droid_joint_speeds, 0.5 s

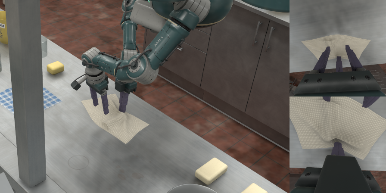R joints 44 0 -112 73 -137 61 -129, 197 20 14, 5 3 -100, 69 -73 1, 0. L joints 31 20 -58 77 49 -82 -95, 279 89 68, -16 -14 -98, 66 -75 0, 52. Torso joints 829. Camera 226 1473 1077, -6 -82 -56, -100 1 9

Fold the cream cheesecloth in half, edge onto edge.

[0.04, 0.07, 0.05, 0.21, -0.03, 0.13, 0.05, 0.94, 0.00, 0.00, 0.00, -0.01, 0.00, 0.00, 0.00, 0.35, 0.001]
